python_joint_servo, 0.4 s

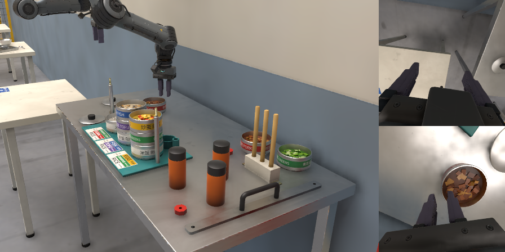R joints 11 31 -29 73 -60 -51 32, 390 -296 91, -1 0 -100, -75 67 0, 25. L joints -29 -5 10 129 4 -99 -15, 257 296 259, 0 0 -100, 0 -100 0, 94. Torso joints 759. Base. Camera -255 -1765 583, 43 82 -38, 89 -46 0
right.servo_j([0.197, 0.538, -0.508, 1.268, -1.039, -0.898, 0.559])
right.gripper.move(0.025)
left.servo_j([-0.506, -0.083, 0.170, 2.244, 0.065, -1.732, -0.254])
left.gripper.move(0.094)
torso.move(0.759)
base.move(0.000, 0.000, 0.000)

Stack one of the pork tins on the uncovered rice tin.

right.servo_j([0.204, 0.524, -0.560, 1.194, -0.920, -0.856, 0.475])
